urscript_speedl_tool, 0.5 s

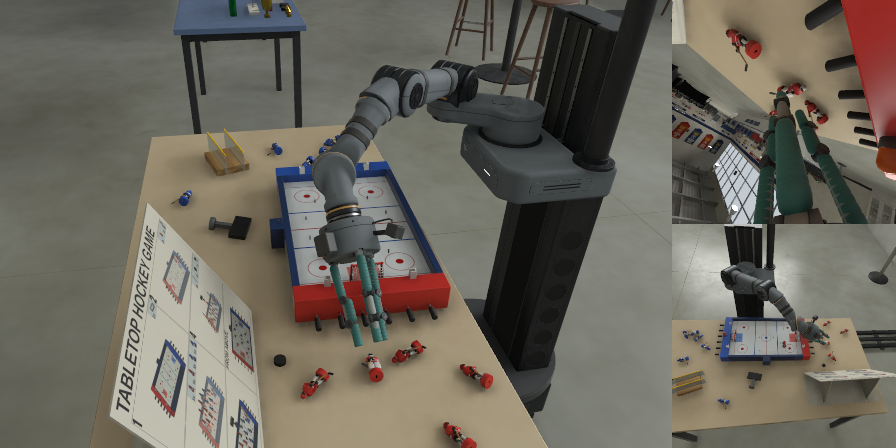R 71 677 681, 23 67 -71, -21 75 63, 37. Base. Camera 739, 1 55 83, 100 -1 0

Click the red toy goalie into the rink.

speedl(in_tool([0.006, 0.032, 0.057, -0.01, -0.02, 0.00]), a=5)
rq_move(182)
set_base([0.000, 0.000, 0.000])
